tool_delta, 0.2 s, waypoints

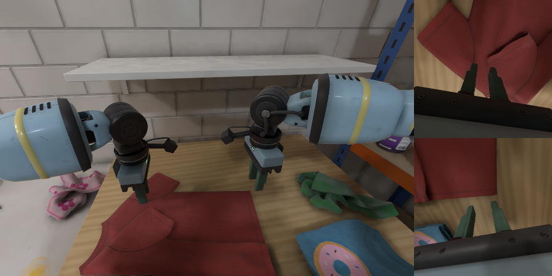R 130 345 350, 0 100 0, -16 0 99, 31. L -165 371 326, -1 100 1, 15 1 -99, 22. Base. Head -9 31. Camera 1265, 0 52 85, 100 0 0

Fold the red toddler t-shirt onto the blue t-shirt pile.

R500500501 L499504500500500499500 B504499500 E500501
